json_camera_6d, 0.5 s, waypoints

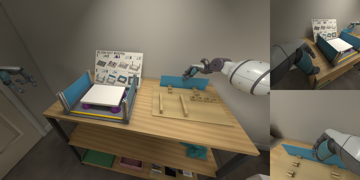R 398 -97 850, -52 60 61, 19 -61 77, 0, tips 21 48 153, 30 67 154, 6 68 154. L -617 -18 610, 53 78 32, -35 55 -76, 25, tips 22 -26 154, 22 -90 155, 9 -54 93. Base. Head -9 36. Camera 532, 0 -81 -59
{"right": {"position": [0.398, -0.097, 0.850], "rotation": [-0.834, -0.513, -0.202, 0.189, -0.611, 0.769], "gripper": 0.000, "thumb": [0.021, 0.048, 0.153], "index": [0.030, 0.067, 0.154], "middle": [0.006, 0.068, 0.154]}, "left": {"position": [-0.617, -0.018, 0.610], "rotation": [0.771, -0.289, -0.567, -0.351, 0.550, -0.758], "gripper": 0.025, "thumb": [0.022, -0.026, 0.154], "index": [0.022, -0.090, 0.155], "middle": [0.009, -0.054, 0.093]}, "base": [0.000, 0.000, 0.000], "head": [-0.150, 0.629]}

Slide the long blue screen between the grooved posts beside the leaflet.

{"right": {"position": [0.377, -0.155, 0.789], "rotation": [-0.834, -0.513, -0.203, 0.189, -0.611, 0.768], "gripper": 0.000, "thumb": [0.023, 0.055, 0.150], "index": [0.029, 0.062, 0.152], "middle": [0.006, 0.065, 0.153]}, "left": {"position": [-0.617, -0.019, 0.609], "rotation": [0.771, -0.289, -0.567, -0.351, 0.550, -0.758], "gripper": 0.025, "thumb": [0.021, -0.026, 0.154], "index": [0.022, -0.090, 0.155], "middle": [0.008, -0.054, 0.093]}, "base": [0.000, 0.000, 0.000], "head": [-0.153, 0.629]}
